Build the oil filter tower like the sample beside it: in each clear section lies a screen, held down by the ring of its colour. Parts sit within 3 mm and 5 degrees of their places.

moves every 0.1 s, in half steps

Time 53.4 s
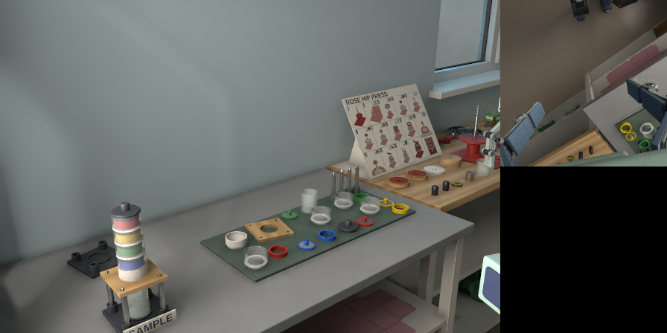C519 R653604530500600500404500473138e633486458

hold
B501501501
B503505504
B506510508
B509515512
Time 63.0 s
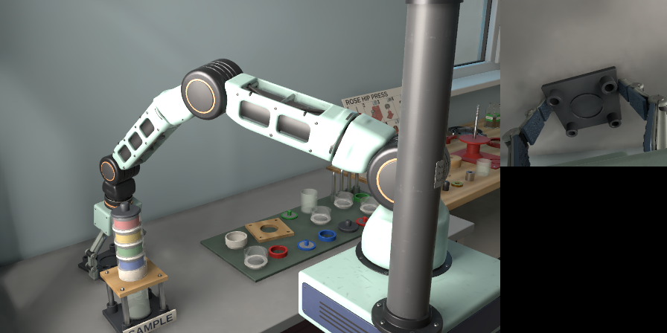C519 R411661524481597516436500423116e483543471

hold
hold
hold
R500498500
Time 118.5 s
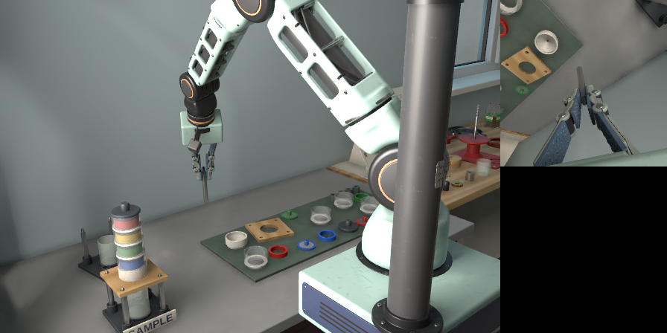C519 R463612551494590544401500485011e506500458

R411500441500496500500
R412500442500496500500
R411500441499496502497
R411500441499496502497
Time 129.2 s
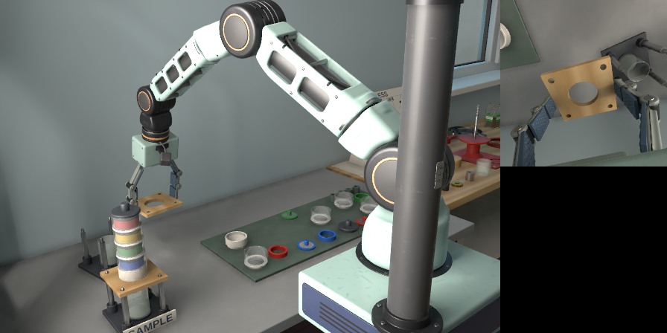C519 R431627542485597518425501434103e499519476

R403498472499486502500
R401498472499486502500
R401500472502486501500
R406502474502488501500
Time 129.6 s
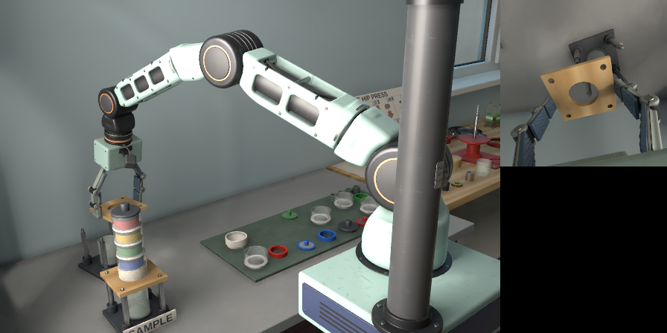C519 R410627536483597516433501426103e490532475

R430512481499492502500
R459522490499494502500
R481518498
R494508499
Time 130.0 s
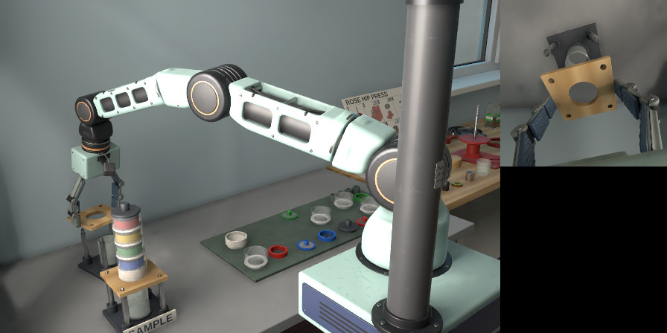C519 R400630533482597515436500423103e484546475

hold
hold
hold
hold
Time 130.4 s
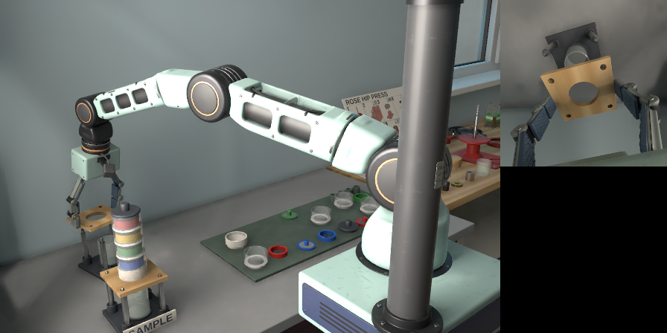C519 R400630533482597515436500423103e484545475

R513500491
R524500480
R531498475
R531502477
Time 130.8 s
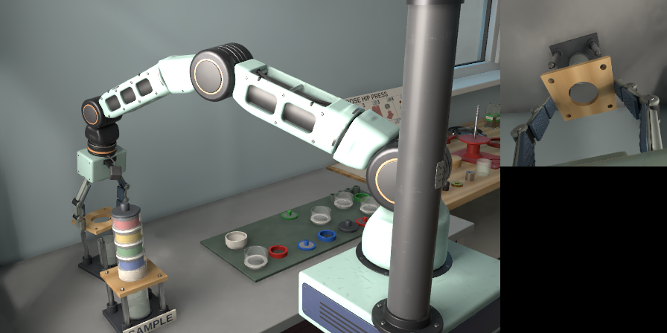C519 R405631529482597515436500423103e487536472

R519508487
R507510494
R500512500
R500514500
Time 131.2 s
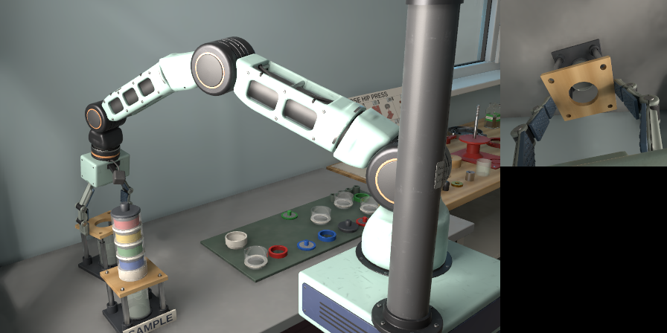C519 R406633528482597515436500423103e487533472

R500518500
R500522500
R500514500
R500504500
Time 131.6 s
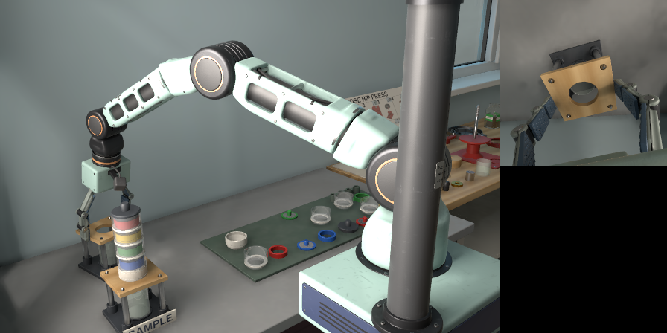C519 R406636528482597515436500423103e487534472

hold
hold
R500500500500500500513
hold
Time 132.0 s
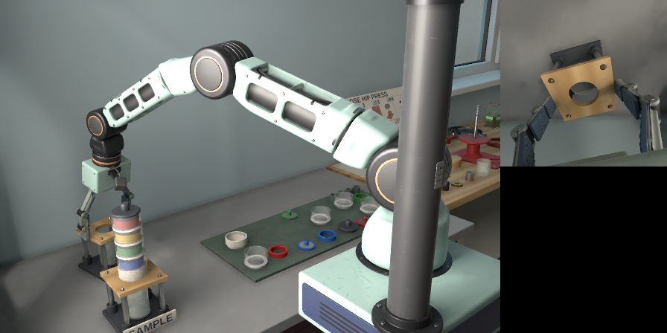C519 R406636528482597515436500423107e487534472

hold
hold
R500496500
R502476501
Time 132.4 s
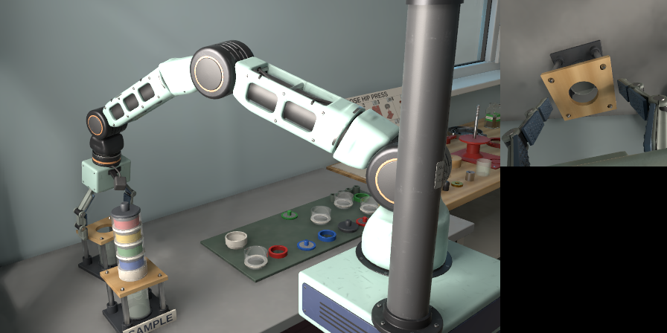C519 R406636528482597515436500423117e487534472

R508458502500500500490
R541464510
R577482518499500497480
R597496523497500497500
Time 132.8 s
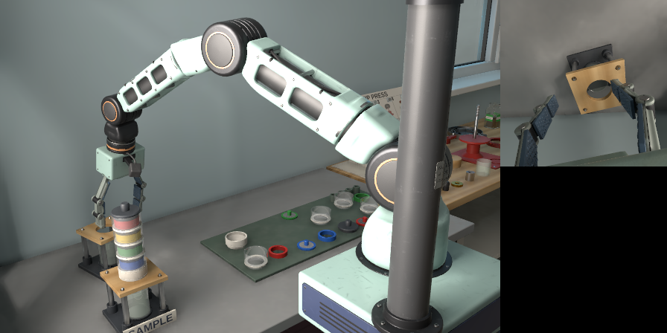C519 R418629530483597515436500423096e493525472

R602504523497500497490e545448512
R604510524497500497500e544456514
R602512523497500497490e545464517
R602516523495500496500e545472521
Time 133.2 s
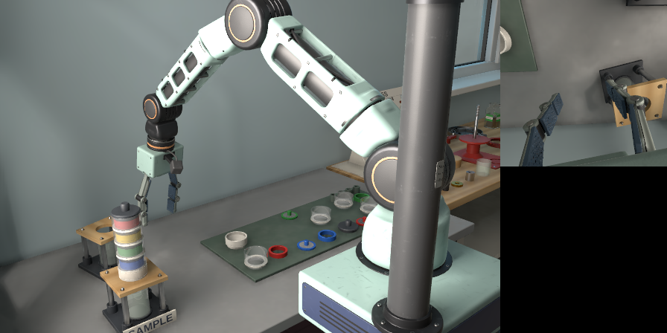C519 R440631535484598513436500423081e503514475

R600520522495500496494e543478522
R599524524
R599526524497498497496
R600528522497498497500
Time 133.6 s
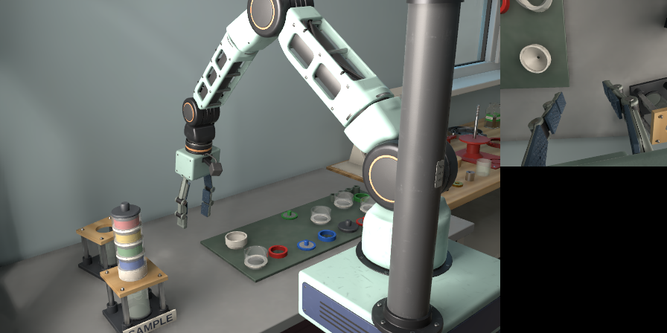C519 R462637541486598511437500422072e513510481

R597528523497500497497
R597530523497500497500
R592532521497500497500
R568534514
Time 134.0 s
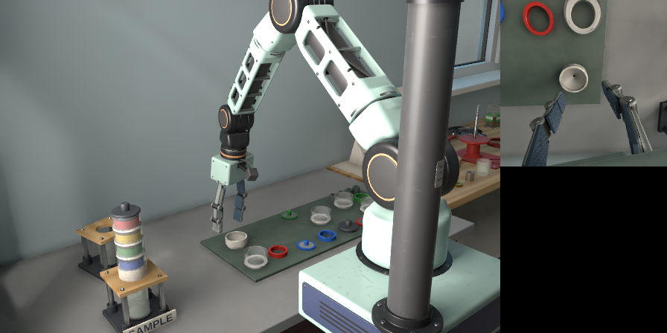C519 R482643545488599509437500422069e522510487

R538532509499500497500
R515522505
hold
hold
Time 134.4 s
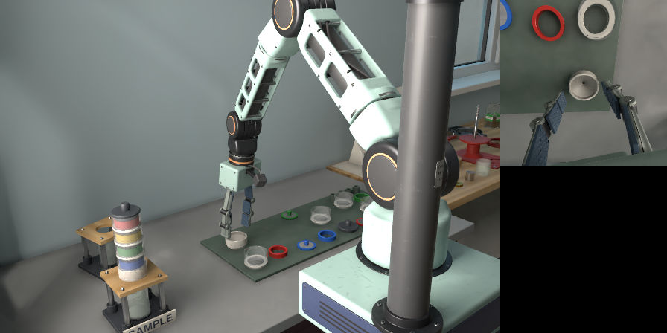C519 R486647546489599509437500422069e524512490

hold
R498512499
R499526497
R499530497
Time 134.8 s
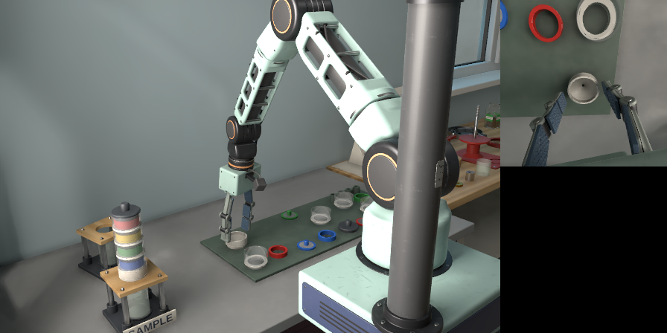C519 R485651546489599509437500422069e523513491

R498524499
R500516500
R500508500
hold
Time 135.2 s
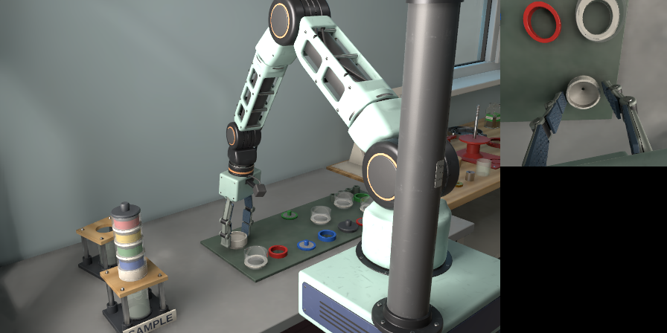C519 R485654546489599509437500422069e522516492

hold
R500500500500500500485
hold
hold
hold
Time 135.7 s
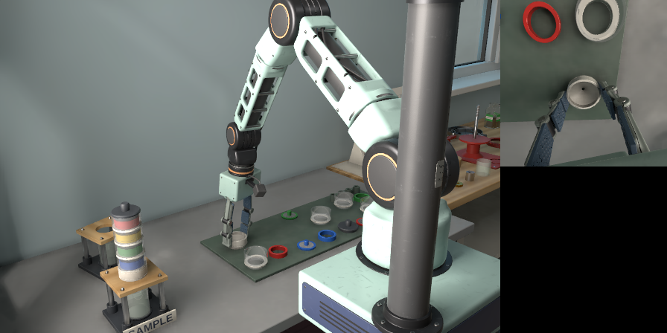C519 R485654546489599509437500422057e522516492

hold
hold
R498476499
R488450497
R462436491
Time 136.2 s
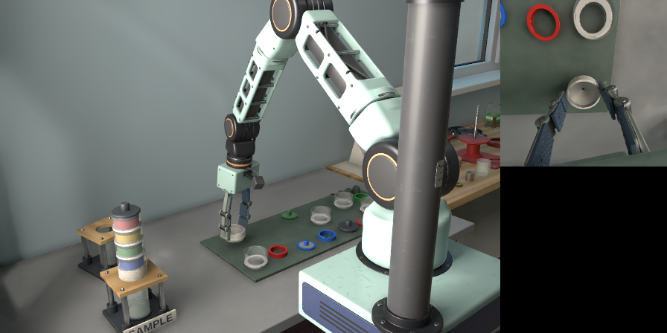C519 R484648546489599509437500422057e523513490

R434436485
R416442481
R408446479
R404454478
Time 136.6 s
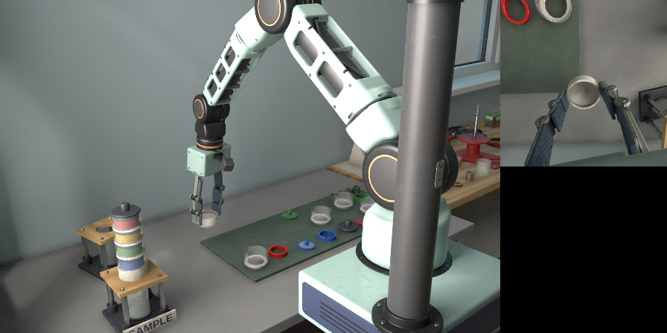C519 R465634541489599509437500422057e516509482

R404458480
R402464479
R400468478
R398474477
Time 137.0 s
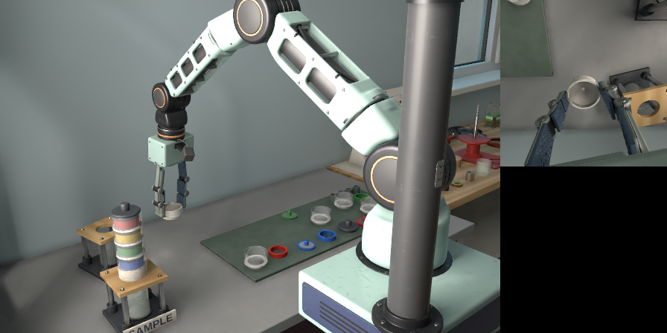C519 R443626536490599509437500422057e507512477

R396480476
R396486476
R396490476
R396494478
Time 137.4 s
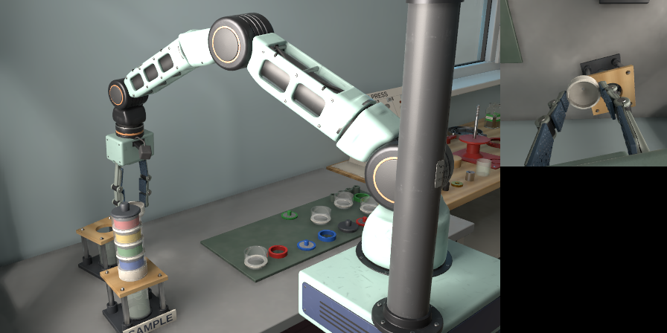C519 R420623531490599508437500422057e495523475

R400500478
R426512483
R455522492
R480516500
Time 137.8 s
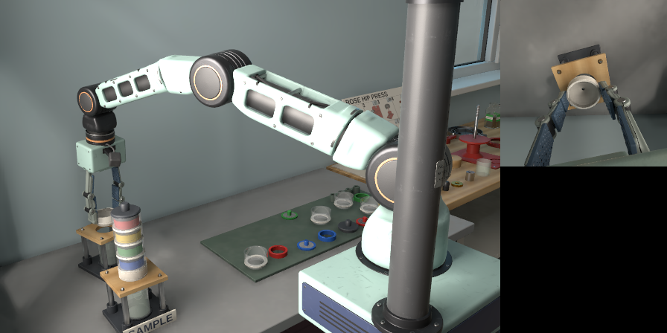C519 R407626528490599508437500422057e486538474

R493508501
R498502499502500501500
hold
hold
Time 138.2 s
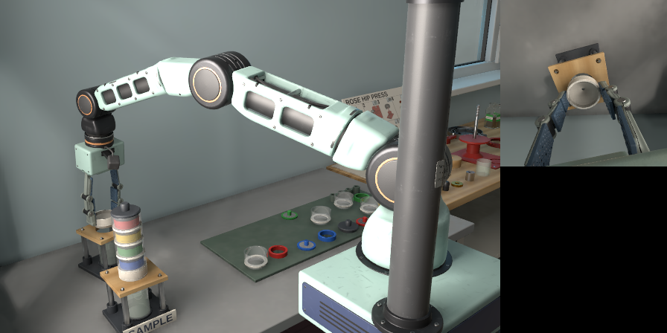C519 R406627527489599509437500422057e486539474

hold
R502508501
R502518501
R502520501
R500514500
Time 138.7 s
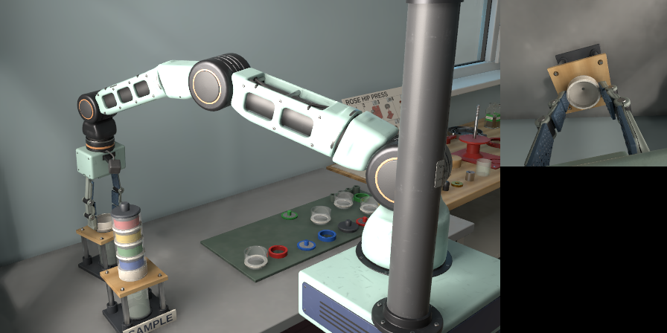C519 R406630528489599509437500422057e486540474

R500510500
R500510500
hold
hold
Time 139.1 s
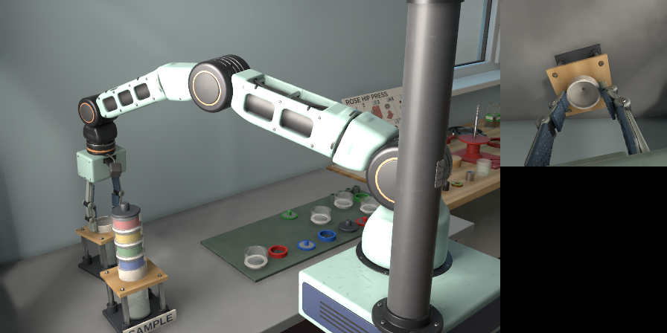C519 R406632528489599509437500422057e485541474

hold
R500502500500500500511
hold
hold
hold
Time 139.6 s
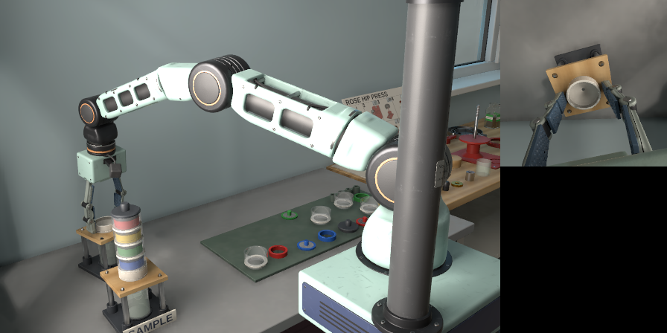C519 R407632528489599509437500422068e486541474

R500488500
R502466501
R521454507
R554460521
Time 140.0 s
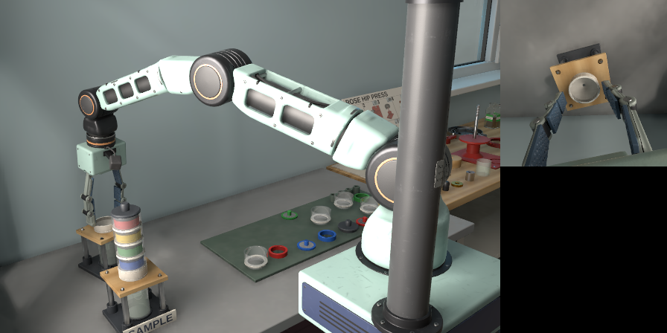C519 R407627528489599509437500422069e487536474

R583478530
R596496536
R599508535
R602512536
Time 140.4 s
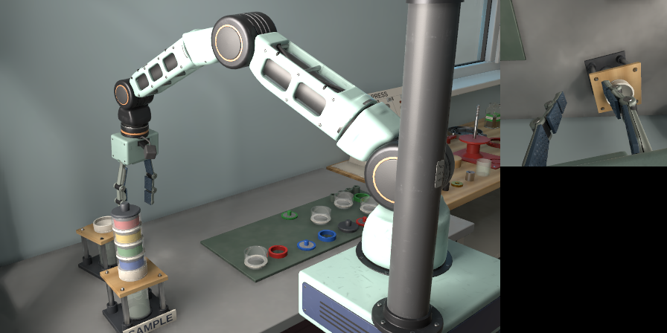C519 R428624535489599509437500422069e498521477

R600510536
R600510536
R599512535
R600512537
